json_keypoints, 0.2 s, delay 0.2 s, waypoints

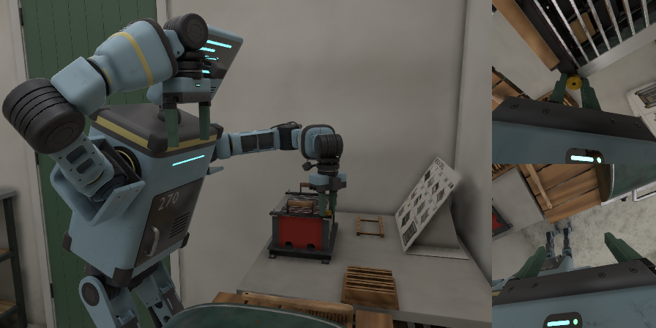R 325 -266 442, 0 0 -100, 0 -100 0, 110. L 505 228 161, 0 0 -100, 62 78 0, 27. Base. Camera 772 -968 532, -41 90 -18, 91 41 -2
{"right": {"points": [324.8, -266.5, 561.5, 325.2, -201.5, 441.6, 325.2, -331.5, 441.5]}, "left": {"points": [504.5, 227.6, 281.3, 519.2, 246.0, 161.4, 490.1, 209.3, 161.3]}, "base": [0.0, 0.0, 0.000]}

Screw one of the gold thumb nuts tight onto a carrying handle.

{"right": {"points": [325.1, -265.8, 561.4, 325.2, -200.8, 441.4, 325.1, -330.8, 441.3]}, "left": {"points": [503.9, 227.2, 281.5, 519.1, 251.3, 161.6, 489.0, 203.1, 161.5]}}
